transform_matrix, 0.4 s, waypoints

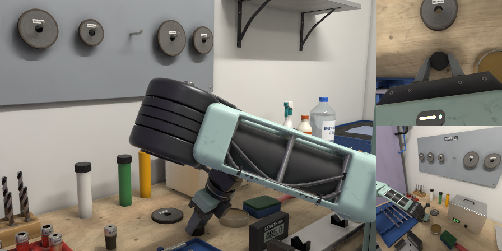R 219 -619 919, 9 -50 -86, -98 -17 0, 43. Camera 769 -9 1311, -64 -75 -16, -76 65 0
matrix: 0.148 -0.985 0.090 0.219 -0.849 -0.173 -0.499 -0.619 0.507 -0.003 -0.862 0.919; gripper: 0.043

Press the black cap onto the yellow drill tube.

matrix: 0.067 -0.997 0.041 0.201 -0.858 -0.079 -0.508 -0.731 0.510 -0.001 -0.860 1.020; gripper: 0.033
